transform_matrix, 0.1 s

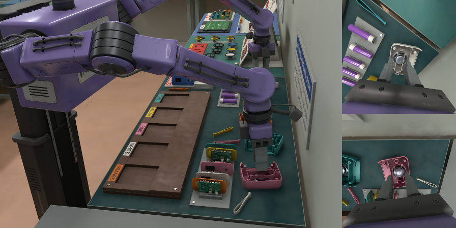R 627 -80 64, 8 2 -100, 33 -94 0, 32. L 519 570 60, 0 0 -100, 85 53 0, 33. Base. Camera 746 -913 618, -35 82 -44, 93 36 -6
right matrix: 0.940 0.331 0.076 0.627 0.331 -0.944 0.022 -0.080 0.080 0.004 -0.997 0.064; gripper: 0.032
left matrix: -0.526 0.850 0.001 0.519 0.850 0.526 0.002 0.570 0.002 0.002 -1.000 0.060; gripper: 0.033
base: 0.000 0.000 0.000

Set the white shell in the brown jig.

right matrix: 0.940 0.332 0.079 0.627 0.331 -0.943 0.023 -0.080 0.082 0.005 -0.997 0.061
left matrix: -0.526 0.850 0.001 0.518 0.850 0.526 0.002 0.570 0.001 0.002 -1.000 0.060
